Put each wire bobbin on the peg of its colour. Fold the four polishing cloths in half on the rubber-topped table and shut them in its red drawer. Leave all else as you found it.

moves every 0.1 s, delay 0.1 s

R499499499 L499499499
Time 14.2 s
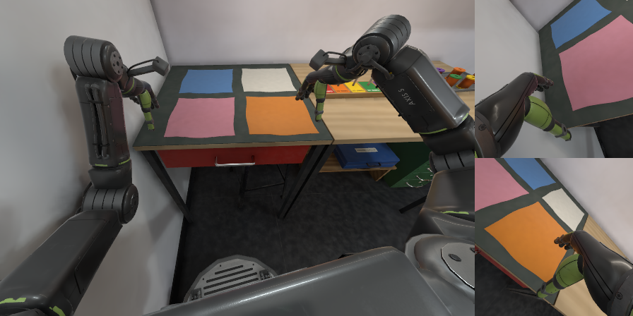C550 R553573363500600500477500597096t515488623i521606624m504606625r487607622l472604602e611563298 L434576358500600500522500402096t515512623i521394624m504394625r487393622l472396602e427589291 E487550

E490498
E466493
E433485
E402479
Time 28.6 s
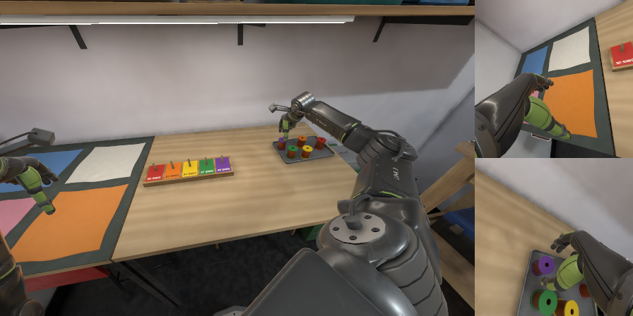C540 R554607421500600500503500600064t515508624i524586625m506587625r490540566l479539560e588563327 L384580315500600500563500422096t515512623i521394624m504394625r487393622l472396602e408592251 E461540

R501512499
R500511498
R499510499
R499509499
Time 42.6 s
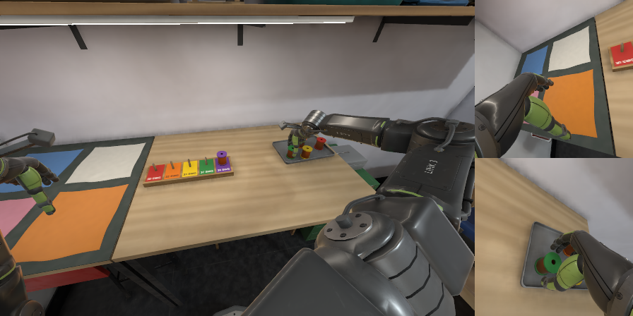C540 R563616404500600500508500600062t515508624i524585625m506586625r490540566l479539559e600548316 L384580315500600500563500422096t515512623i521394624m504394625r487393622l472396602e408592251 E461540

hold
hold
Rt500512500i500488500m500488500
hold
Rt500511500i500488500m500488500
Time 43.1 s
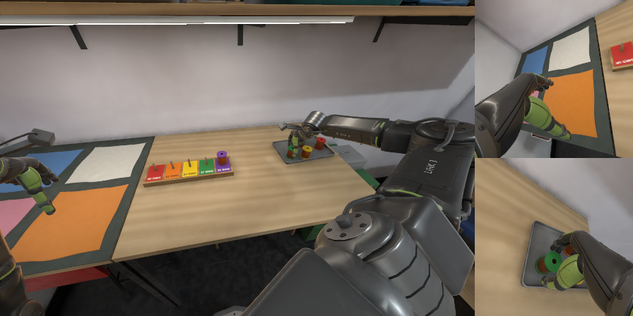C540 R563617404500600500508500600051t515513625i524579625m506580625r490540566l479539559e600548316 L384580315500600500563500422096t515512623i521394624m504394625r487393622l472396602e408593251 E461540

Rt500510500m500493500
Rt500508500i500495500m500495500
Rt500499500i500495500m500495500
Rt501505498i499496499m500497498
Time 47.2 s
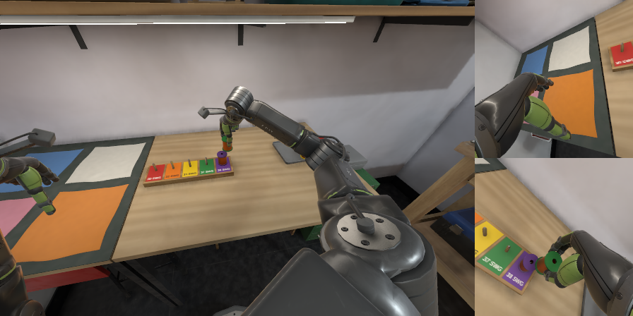C540 R488593389500600500470500595031t515523624i524569625m506569625r490543556l478542551e562574339 L385580314500600500563500422096t515512623i521394624m504394625r487393622l472396602e408593251 E461540

R463499492500493500500
R470500493500495500500
R478502494500497500500
R485504495
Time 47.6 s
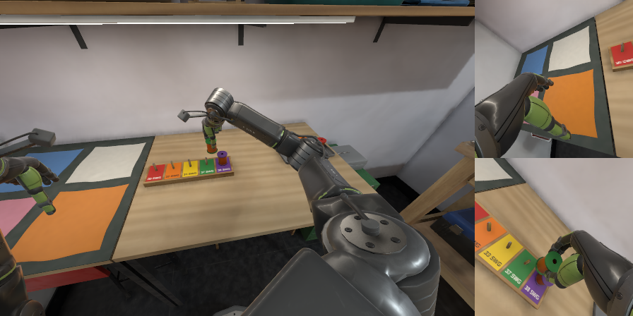C540 R471594386501600500460500592031t514523624i524569625m506569625r490543556l478542551e550576342 L385580314500600500563500422096t515512623i521394624m504394625r487393622l472396602e409592251 E461540

R489505495
R492505496
R492505496
R494503497t502520495
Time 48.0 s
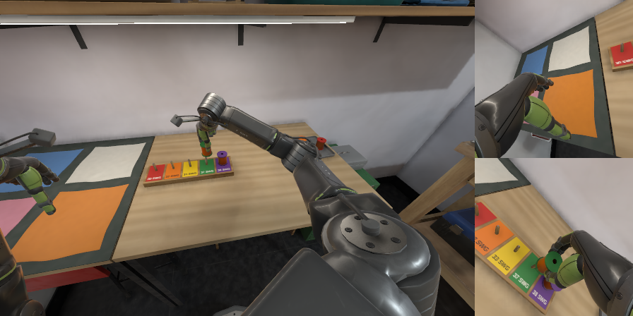C540 R466597384501600500460500591031t514523624i524569625m506569625r490543556l478542551e545577342 L385580315500600500563500422096t515512623i521394624m504394625r487393622l472396602e408592251 E461540

R496501498
hold
hold
hold
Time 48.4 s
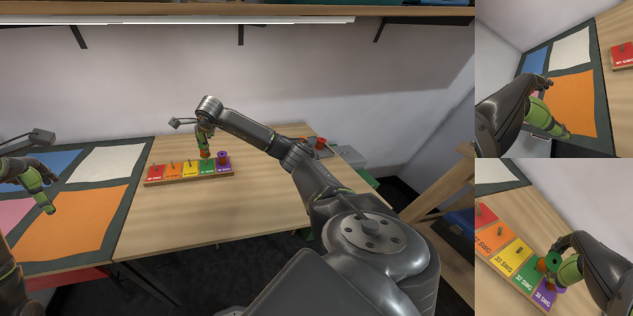C540 R465598384500600500460500591031t514523624i524569625m506569625r490543556l478542551e544578342 L385580315500600500563500422096t515512623i521394624m504394625r487393622l472396602e409592251 E461540

R500498498
R500499498
R500500499
R500500499
R500501499
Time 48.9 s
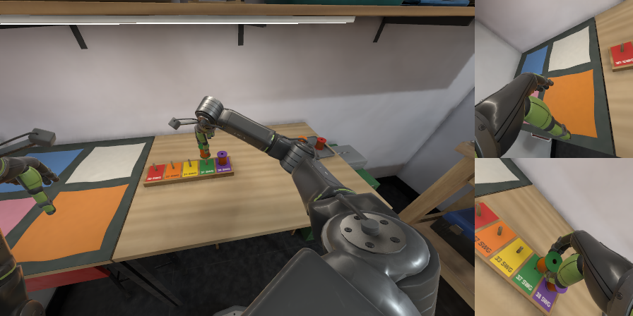C540 R465599384500600500460500591031t514523624i524569625m506569625r490543556l478542551e544578342 L385580315500600500563500422096t515512623i521394624m504394625r487393622l472396602e409592251 E461540

R500502498
R500502498
R500503499t503521495
R500504499
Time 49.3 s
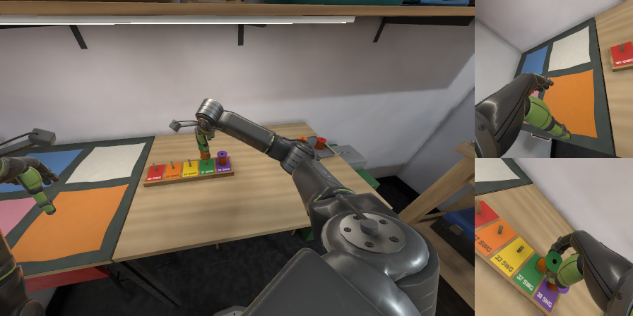C540 R465601384500600500460500591031t514523624i524569625m506569625r490543556l478542551e544578342 L385580315500600500563500422096t515512623i521394624m504394625r487393622l472396602e408592251 E461540

R500504499
R500503498
R500504498
R500505499
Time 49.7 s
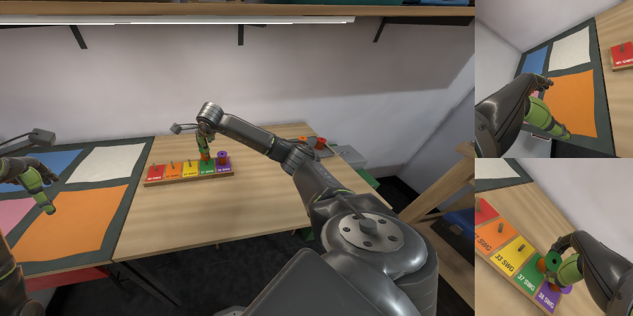C540 R465603384500600500460500591031t515523624i524569625m506569625r490543556l478542551e545579341 L385580315500600500563500422096t515512623i521394624m504394625r487393622l472396602e409592251 E461540

R501506499
R501506499
R500506498
R499506498
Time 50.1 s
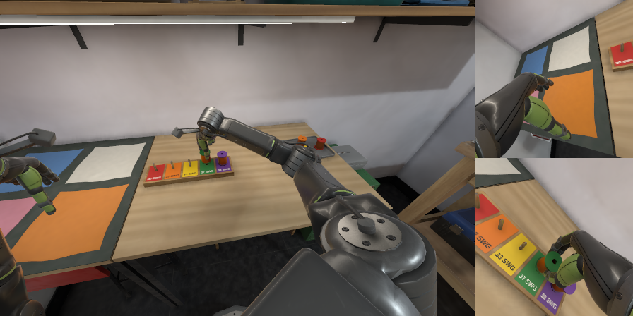C540 R465607384500600500460500591031t515523624i524569625m506569625r490543556l478542551e546581341 L385580315500600500563500422096t515512623i521394624m504394625r487393622l472396602e408592251 E461540

R500506499
R500506499
R500505499
R500502498
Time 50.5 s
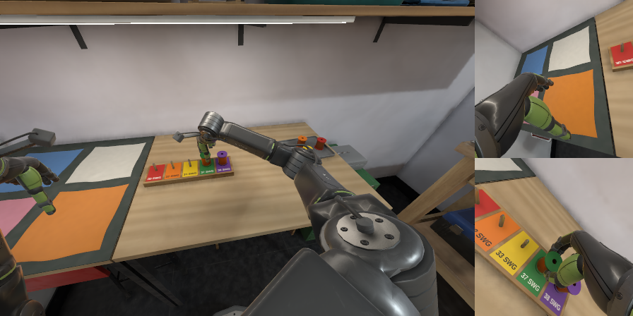C540 R465610384500600500460500591031t515523624i524569625m506569625r490543556l478542551e546582340 L385580315500600500563500422096t515512623i521394624m504394625r487393622l472396602e409592251 E461540

R500500498
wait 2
R500498499
hold
Rt501516497i499492498m500493498
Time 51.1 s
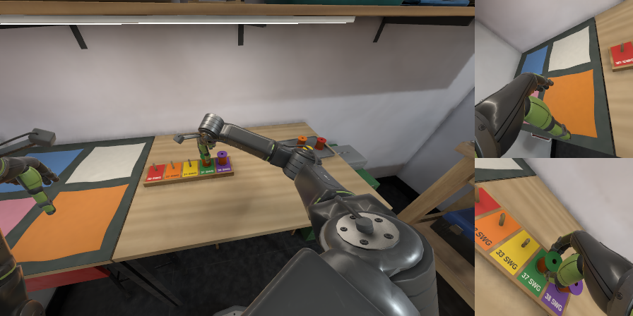C540 R465612384500600500460500591031t515523624i524569625m506569625r490543556l478542551e547583340 L385580315500600500563500422096t515512623i521394624m504394625r487393622l472396602e408592251 E461540

Rt500505499i500497499m500497499
Rt500499500i500501500m500501500
Rt500497500i500503500m500503500
Rt500496500i500505500m500505500
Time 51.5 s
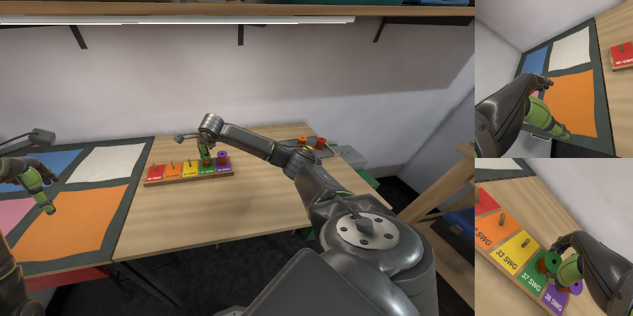C540 R465612384500600500460500591034t515521624i524570625m506570625r490543556l478542551e547583340 L385580315500600500563500422096t515512623i521394624m504394625r487393622l472396602e408592251 E461540

R500499498t500485500i500516500m500516500r500498504l501498502
Rt500487500i500514500m500513500r500499504l500499503
Rt500491500r500498507l501498506
R500499499t500498500l500499505
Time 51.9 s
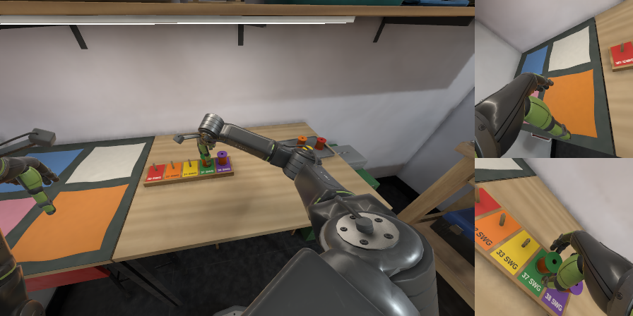C540 R465612384500600500460500591061t515508625i524584625m506584625r490541559l478541553e547583340 L385580315500600500563500422096t515512623i521394624m504394625r487393622l472396602e408593251 E461540

Rr500500504l500499502
Rr500500502l500500502
Rr500500502
hold
Rr500500502l500500501
Rl500500501
R500498499
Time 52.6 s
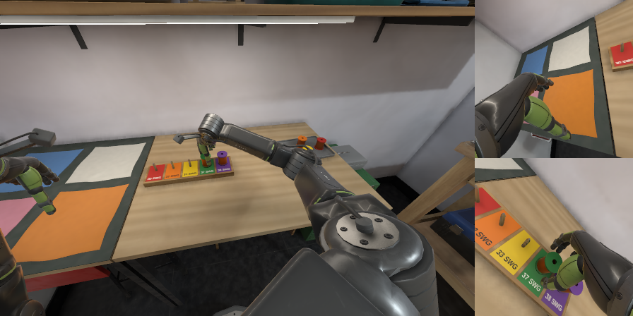C540 R465612384500600500460500591062t515508625i524586625m506585625r490541566l478539559e546583340 L385580315500600500563500422096t515512623i521394624m504394625r487393622l472396602e408592251 E461540

R500496499
R500494499
R500489498
R500483498
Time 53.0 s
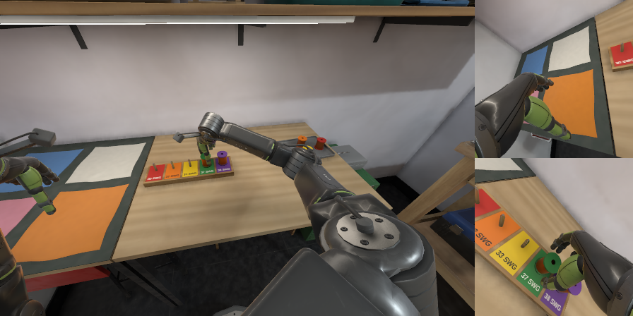C540 R465610384500600500460500591062t515508625i524586625m506585625r490541566l478539559e546582340 L385580315500600500563500422096t515512623i521394624m504394625r487393622l472396602e408592251 E461540

R502480499
R505480500
R510482501e504496501
R515486502
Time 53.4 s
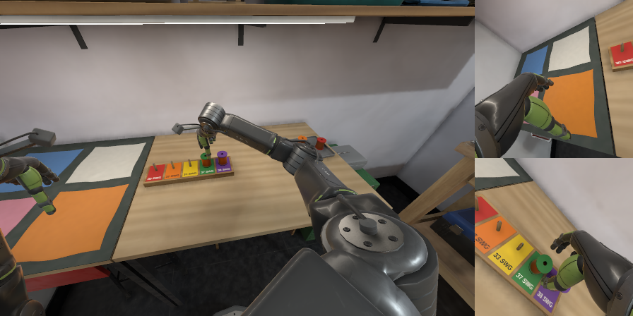C540 R466603385500600500460500591062t515508625i524586625m506585625r490541566l478539559e546579342 L385580315500600500563500422096t515512623i521394624m504394625r487393622l472396602e409592251 E461540

R521490503
R526491504500502500500
R531494505500504500500
R537496506501505500500
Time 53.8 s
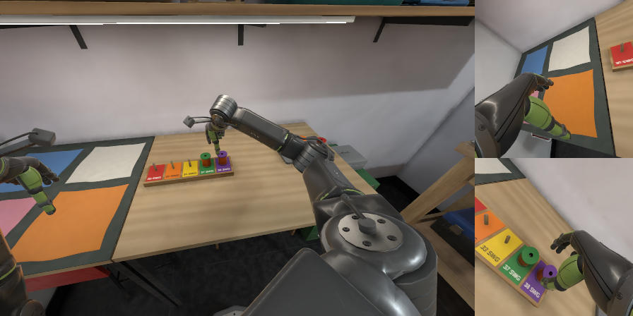C540 R475599386500600500461500592062t515508625i524586625m506585625r490541566l478539559e553577341 L385580315500600500563500422096t515512623i521394624m504394625r487393622l472396602e408592251 E461540

R540498505500506500500
R542499505500508500500
R543500506500508500500
R543499506500508500500
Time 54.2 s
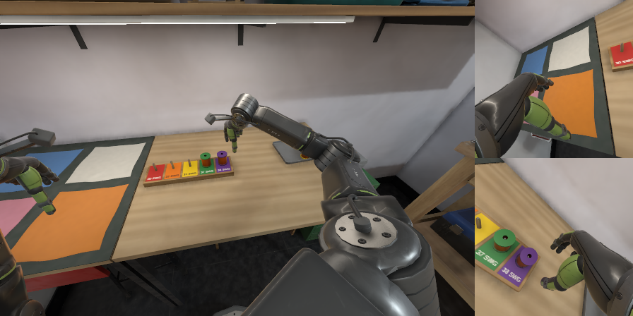C540 R495598390500600501471499596062t515508625i524586625m506585625r490541566l478539559e567574338 L385580315500600500563500422096t515512623i521394624m504394625r487393622l472396602e408592251 E461540

R543499505500508500500
R543499506500508500500
R543499506500507500500
R543499506500507500500
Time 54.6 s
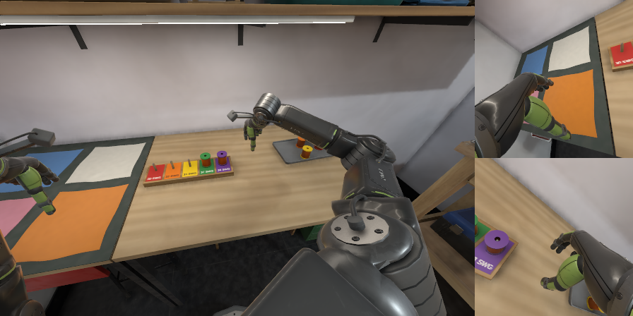C540 R514599393500600500483500599062t515508625i524586625m506585625r490541566l478539559e582568331 L385580315500600500563500422096t515512623i521394624m504394625r487393622l472396602e408592251 E461540

R543499506500508499500
R543499505500508499500
R543499505500508500500
R543499506500508500500
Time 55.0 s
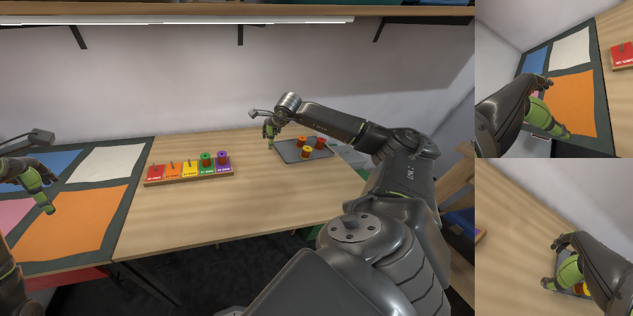C540 R531599396501600500493500600062t515508625i524586625m506585625r490541566l478539559e593558324 L384580315500600500563500422096t515512623i521394624m504394625r487393622l472396602e408592251 E461540

R543499506500508500500
R543499506500508500500
R543499505500507500500
R543499505501507500500
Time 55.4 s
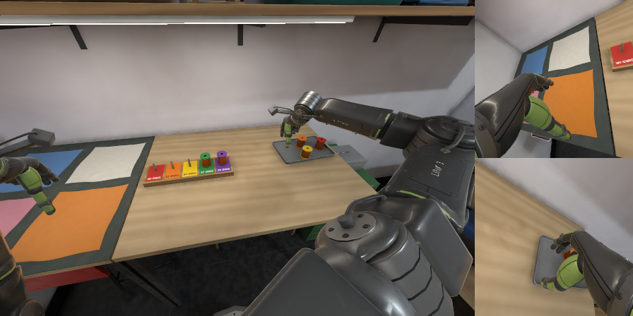C540 R550599399500600500506500600062t515508625i524586625m506585625r490541566l478539559e600547316 L384580315500600500563500422096t515512623i521394624m504394625r487393622l472396602e408592251 E461540

R541500505501507500500
R538502505500507500500
R532506504
R525511503500502499500
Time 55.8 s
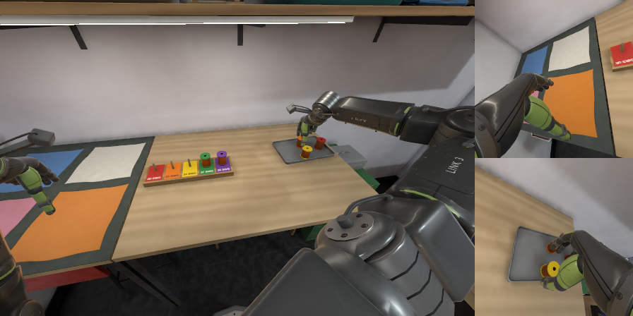C540 R570601402500600500517500599062t515508625i524586625m506585625r490541566l478539559e602540311 L384580315500600500563500422096t515512623i521394624m504394625r487393622l472396602e408592251 E461540

R520513502
R516514501
R511514501
R505514500
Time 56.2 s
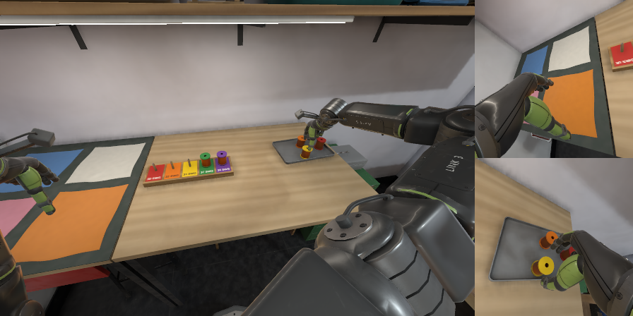C540 R579607404501600500518500598062t515508625i524586625m506585625r490541566l478539559e602539310 L384580315500600500563500422096t515512623i521394624m504394625r487393622l472396602e408592251 E461540

R502513499
R500512499
R500512498
R500510498
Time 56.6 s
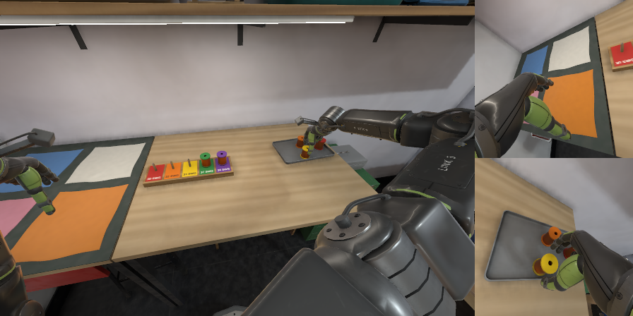C540 R580614404501600500518500598062t515508625i524586625m506585625r490541566l478539559e602541311 L384580315500600500563500422096t515512623i521394624m504394625r487393622l472396602e408592251 E461540

R499506499
R499503499
hold
hold
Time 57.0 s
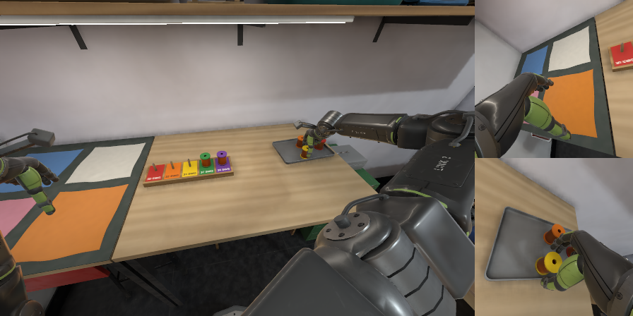C540 R579617404501600500518500598062t515508625i524586625m506585625r490541566l478539559e602542312 L384580315500600500563500422096t515512623i521394624m504394625r487393622l472396602e408592251 E461540

hold
Rt500511500i500487500m500488500
hold
Rt500510500i500488500m500488500
Rt500510500m500493500
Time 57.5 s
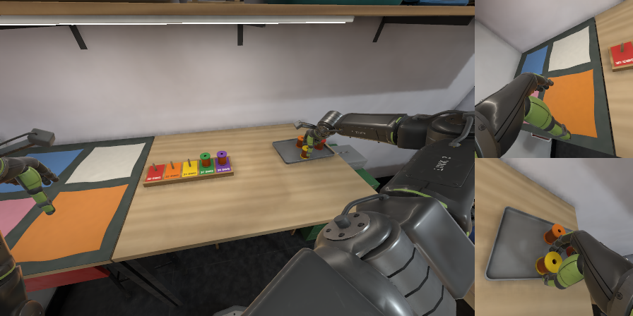C540 R579617404501600500518500598043t515517625i524574625m506575625r490541566l478539559e602542312 L384580315500600500563500422096t515512623i521394624m504394625r487393622l472396602e408592251 E461540

Rt500509500i500495500m500495500
Rt500504500i500495500m500495500
Rt501503499i500499500m500499500
Rt501510497i499496499m500496498r500500498l501500499
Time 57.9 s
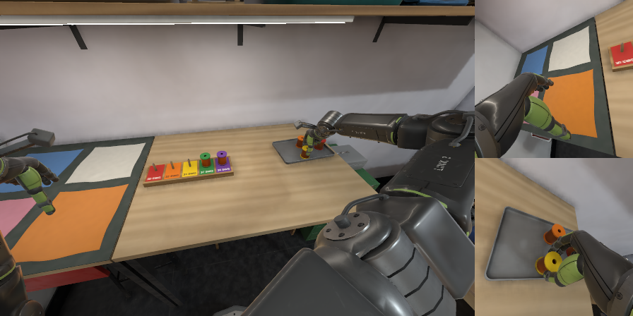C540 R579617404501600500518500598033t515522625i524570626m506570626r490541566l478539559e602542312 L384580315500600500563500422096t515512623i521394624m504394625r487393622l472396602e408592251 E461540

Rt502518495i499494498m500493497r500500497l501500497
Rt502520495i499491498m500491497
Rt501520495i499490498m500490497r500500497
Rr500500497l500500498
Rt501520495i498489498l500500498
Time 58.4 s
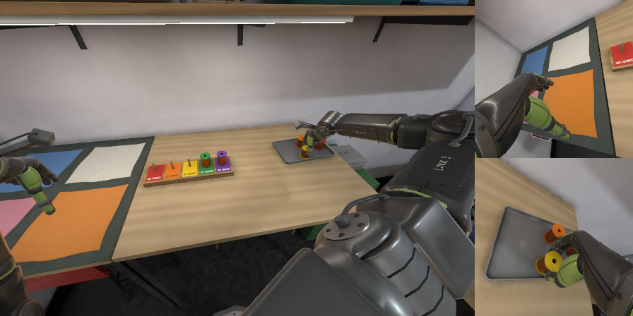C540 R579617404501600500518500598031t515524624i524570625m506569625r490541563l479540556e602542312 L384580315500600500563500422096t515512623i521394624m504394625r487393622l472396602e408592251 E461540

Rt502521494m499490496r500500497l500501498
Rr500500497l501501498
R500497499l500501498
R500495498m500490497r500501497l500501498
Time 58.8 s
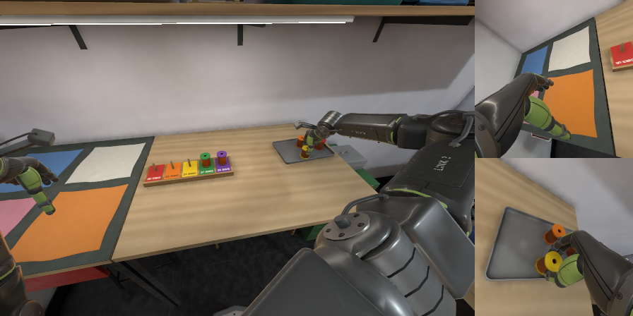C540 R579617404501600500518500598030t515524624i524570626m506569625r490540559l479540554e602542312 L384580315500600500563500422096t515512623i521394624m504394625r487393622l472396602e408592251 E461540

R500490498
R500483499
R499478499i499489497r499501499l500501499
R499474498
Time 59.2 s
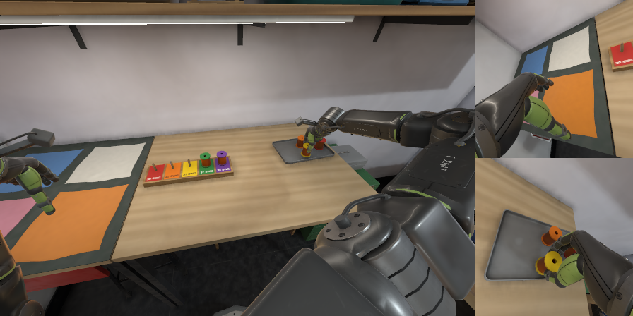C540 R579612404501600500518500598030t515524624i524570626m506569625r490541557l479541552e602540311 L384580315500600500563500422096t515512623i521394624m504394625r487393622l472396602e408592251 E461540

R499474498
R497475498r500501499
R493476496
R488477494
